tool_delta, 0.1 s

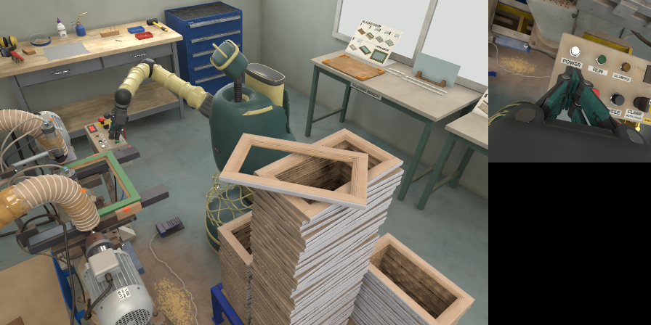R -698 1039 1538, -35 91 -23, -56 0 83, 0. Base. Camera 1153, 0 62 78, 100 0 0

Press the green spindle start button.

R498500514500501500501 B500500500
